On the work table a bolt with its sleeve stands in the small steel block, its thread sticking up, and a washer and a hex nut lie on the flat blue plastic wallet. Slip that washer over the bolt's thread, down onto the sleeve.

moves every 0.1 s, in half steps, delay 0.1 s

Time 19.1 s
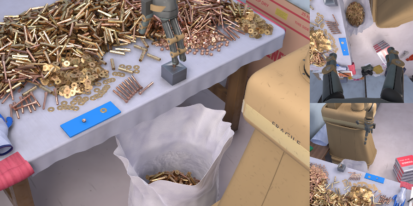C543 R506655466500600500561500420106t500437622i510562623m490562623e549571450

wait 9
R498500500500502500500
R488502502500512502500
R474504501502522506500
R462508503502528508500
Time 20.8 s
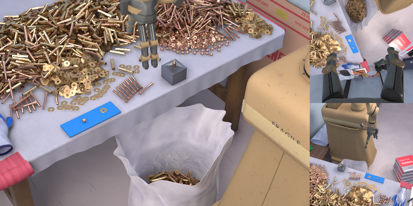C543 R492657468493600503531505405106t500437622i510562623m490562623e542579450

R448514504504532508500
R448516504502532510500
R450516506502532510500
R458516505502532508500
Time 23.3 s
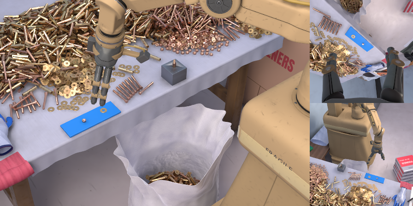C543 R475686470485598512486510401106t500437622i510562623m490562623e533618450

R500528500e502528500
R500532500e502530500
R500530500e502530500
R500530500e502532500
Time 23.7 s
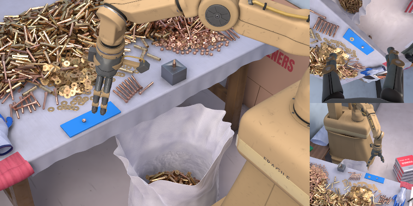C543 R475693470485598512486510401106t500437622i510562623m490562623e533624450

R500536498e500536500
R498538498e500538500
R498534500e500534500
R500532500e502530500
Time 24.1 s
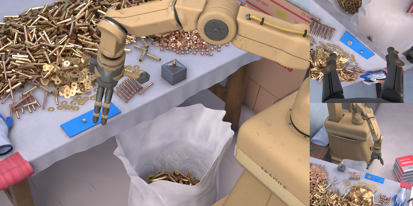C543 R475700470485598512486510401106t500437622i510562623m490562623e533632450

R500532500e502532500
R500532500e502534500
R500536500e502536500
R500536500e500536500
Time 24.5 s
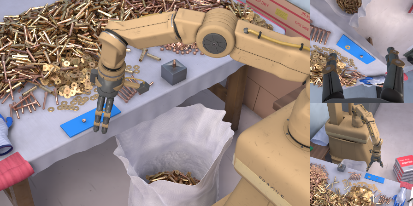C543 R475708470485598512486510401106t500437622i510562623m490562623e533640450

R500528500e502532500
R500518500e502524500
R500508498e502512500
hold
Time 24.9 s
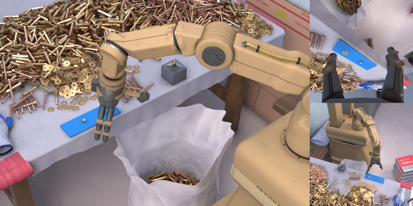C543 R475713470485598512486510401106t500437622i510562623m490562623e533645450

R498502500
hold
R500502500
hold
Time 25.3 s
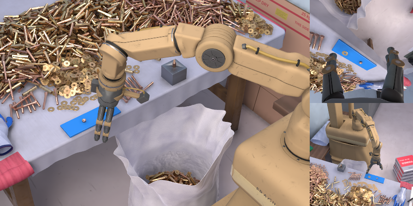C543 R475713470485598512486510401106t500437622i510562623m490562623e533646450

R500508500
R500518500
R500522498
R498522498
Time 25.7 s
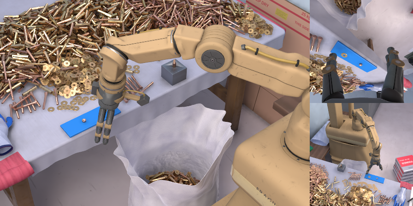C543 R475716470485598512486510402106t500437622i510562623m490562623e533647450

R498520500
R500516500
R500510500
R500506500
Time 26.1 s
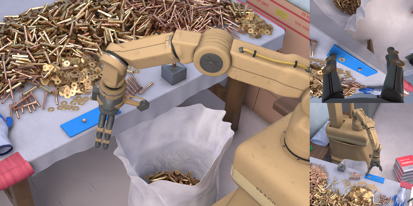C543 R475720470485598512486510401106t500436622i510562623m490562623e532649450

hold
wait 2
R500504500
R502504500
R506504502
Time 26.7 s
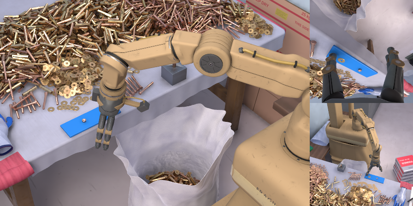C543 R475720470485598512486510402106t500436622i510562623m490562623e533649450

R508504504
R510502504
R514502506
R516502506t500502501
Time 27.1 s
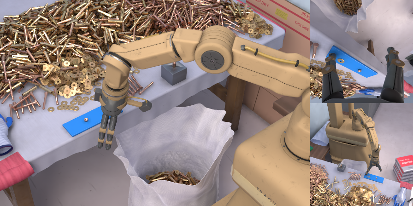C543 R477720471485598512486510402106t500435622i510562623m490562623e534645450

R516502506
R514502506
R512502506
R508502504t500502501
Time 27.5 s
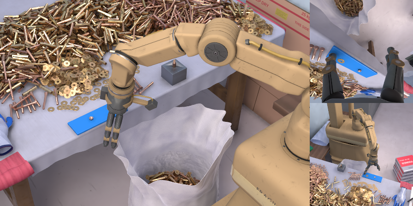C543 R480720472485598512486510402106t500436622i510562623m490562623e535642451

R506502502
hold
hold
hold
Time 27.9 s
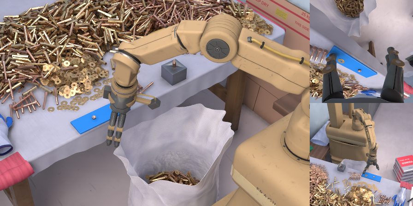C543 R481720473485598512486510402106t500436622i510562623m490562623e535641451

R500496500
R500488500498502500500t500504500i500498500m500498500
R498484502496506504500t500508500i500492500m500492500
R498484502492512506500t500511500i500488500m500488500
R498482502488520508500t500510499i500489499m500489499
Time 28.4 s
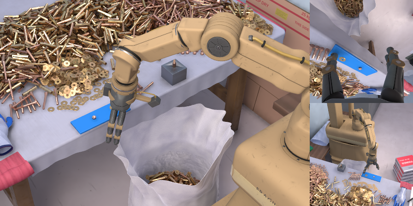C543 R481717473484598511483508402101t500442623i510557624m490557624e536639452

R494476504486524510500t500508499i500490499m500490499
R488472506484526510500t500507500i500496500m500496500
R480472509484526510500t500504500i500499500m500499500
R474476513486526510500t500502502i500494501m500494501
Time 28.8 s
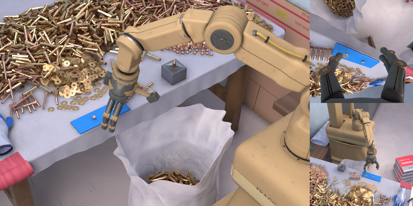C543 R479712474478598503464495407080t500452622i510547623m490547623e538638454

R472480515486526510500t500496500i500498500m500498500
R474486513486526510500t500501499i500498500m500498500
R476494511486526510500t500508499i500494500m500494500
R480498509488522510500t500520499i500486500m500486500
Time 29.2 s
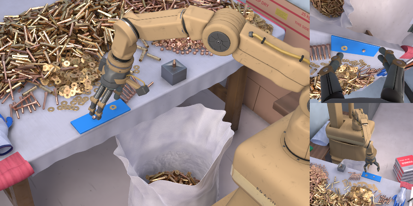C543 R473708477471596497447482417077t500452623i510544623m490544623e537643458

R484498508490518508500t500501500i500499500m500499500
R490498506492512504500i500505500m500505500
R494500502496506502500
hold
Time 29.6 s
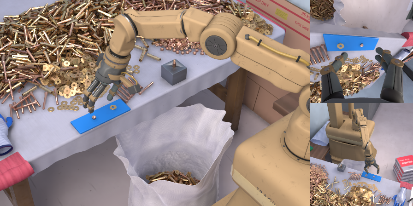C543 R470708478466594494439473426069t500458623i510541624m490541624e537646459

hold
hold
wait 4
R498510500
R498520500
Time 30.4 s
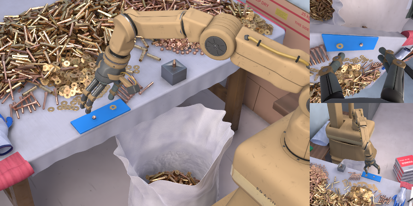C543 R470708478466594494438473426075t500455623i510544624m490544624e537646459

R498522500
R500522500500500502500
R500520500
R500514500
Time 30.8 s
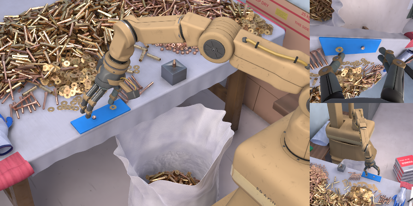C543 R470713478465594494439472426075t500455623i510544624m490544624e536648459

R500510500
R500506500
hold
hold
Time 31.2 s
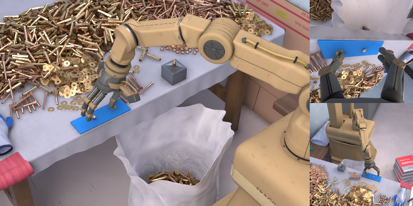C543 R470715478465594494439472426074t500456622i510544624m490544624e536649459

Rt500499500
hold
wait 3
R502502498
R508502496t500498499
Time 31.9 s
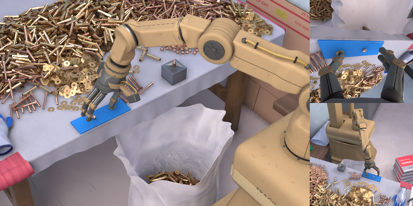C543 R470715478465594494439473426074t500455622i510544624m490544624e536648459

R514502496
R516502496
R518502497
R518502495
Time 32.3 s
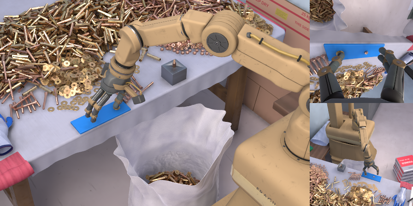C543 R474715478465594494439473426075t500455622i510544624m490544624e538642459

R514502496
R508502498
R504502498
Rt500499501
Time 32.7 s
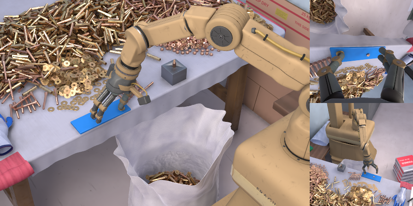C543 R476715477465594494439473426075t500455622i510544624m490544624e539640459

hold
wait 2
R500502498
R502502496
hold
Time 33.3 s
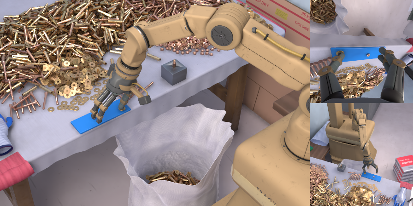C543 R476715477465594494439473426075t500455622i510544624m490544624e539639459

hold
R498496498
R500488498500502498500t500502499i500498500m500498500
R506484506502504492500t500507494i500493493m500493493
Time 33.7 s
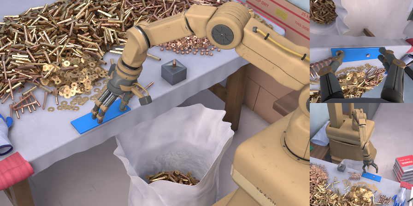C543 R477714477466594494438473426076t500454623i510544624m490544624e540638458

R511486518504508486500t500511489i500489489m500489489
R519492531505514478500t500511488i500488487m500488487
R525502537507518472500t500511490i500490490m500490490
R521512531507516474500i500490495m500490495
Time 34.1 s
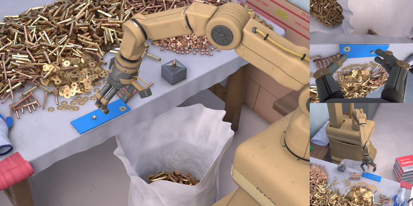C543 R480712482478598499430484431051t500466612i510532612m490532612e538642459

R513520518507512478500i500490498m500490498
R506518508504508486500t500502499i500495499m500495499
R502512500502504492500t500504500i500495500m500495500
R500506498t500508501i500496500m500496500
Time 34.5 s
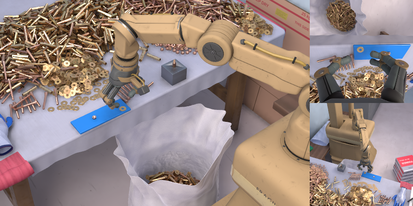C543 R483715486492600504423496436036t500472608i510522609m490522609e535653460

Rt500506500i500499500m500499500
Rt500509497i500496498m500496498
Rt500502500i500498500m500498500
Rt500499500i500499500m500499500
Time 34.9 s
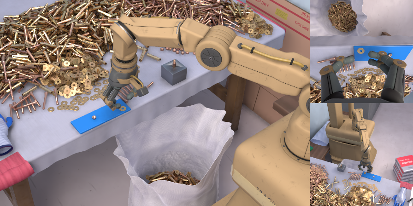C543 R483716485493600504423497437024t500481607i510519608m490519608e535653460

Rt500503499i500495499m500495499
Rt500500501i500500501m500500501
Rt500503499i500497499m500497499
Rt500499501i500502501m500502501
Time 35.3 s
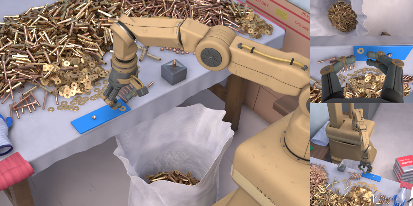C543 R483716485493600504423497437022t500481608i510517609m490517609e535653460

hold
R500502500
R498508500
R498516500
R498522500
R498520500
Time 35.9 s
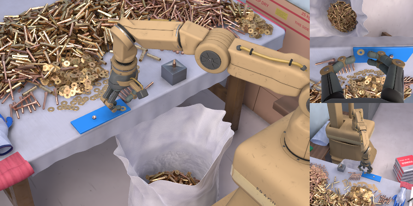C543 R483719485493600504423497437023t500481608i510518609m490518609e535656460

R498518498
R498514498
R500508500
R500504500
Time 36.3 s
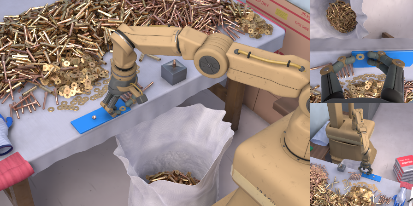C543 R483722485493600504423497436023t500481608i510518609m490518609e535658460

R500504500
Rt500500501
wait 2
Rt500505501i500496501m500495500
hold
Ri500495501m500495500
Rt500503500i500495500m500495500
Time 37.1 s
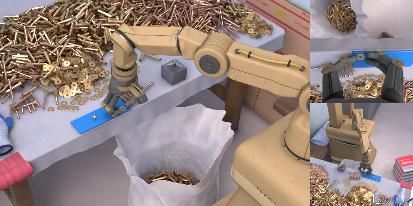C543 R483722485493600504423497437016t500485608i510516609m490515609e535658460

Ri500495500m500495500
Rt500502500i500495500m500495500
R500504500t500498500i500500501m500500499
Rt500500499i500499499m500498498
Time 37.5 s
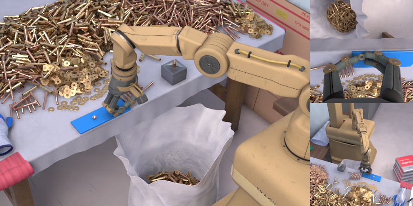C543 R483722485493600504423497437011t500486608i510512609m490511610e535658460

Rt500502499i500498499
Rt500502499i500499500
Rt500503499i500498500m500497499
hold
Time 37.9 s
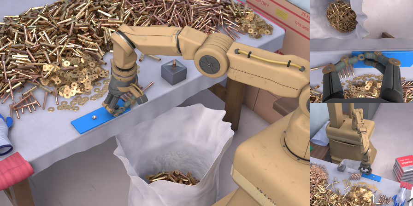C543 R483722485493600504423497437011t500486607i510512608m490511609e535658460

hold
R500496500
R500492500
R500490500
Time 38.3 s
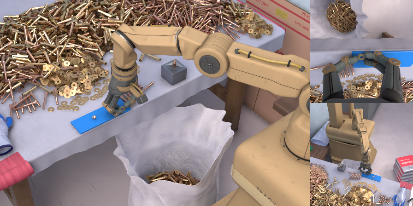C543 R483721485493600504423497437011t500486607i510512609m490511609e535657460

R500488500
R500490500
hold
hold
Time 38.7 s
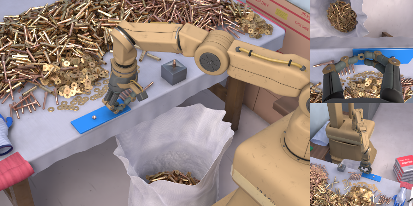C543 R483719486493600504423497437011t500486608i510511609m490511609e535656460

hold
R498494498
R500482500
R504468504502500502500
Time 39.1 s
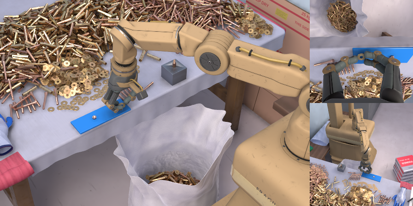C543 R483717486493600504423497437011t500486608i510511609m490511609e535655460

R512456510504500504500
R527446525506500504500
R541444539506500504500
R556454556508502504500
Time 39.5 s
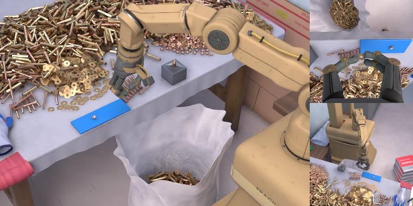C543 R489706491489599508423497436011t500486608i510511609m490511609e541639461

R570468568508502504500
R576482572508500502500
R574492572508500502500
R566500566508500504500
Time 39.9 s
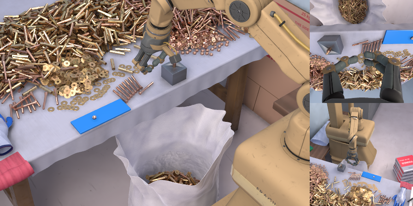C543 R505701507485598514423497437011t500486608i510511609m490511609e551628466

R556506556506500504500
R545508543506500502500
R533506533506500500500
R521504521504500500500
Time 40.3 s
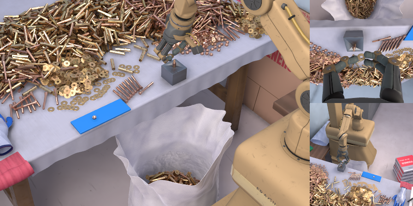C543 R516702517483597518423498436011t500486608i510511609m490511609e557626470

R510502510
R504502504502500500500
Ri500497499m500496499
hold
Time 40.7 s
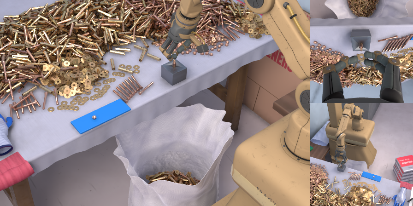C543 R517702519482597519423498436011t500486608i510511609m490511609e558626470

hold
hold
hold
hold
R498506498
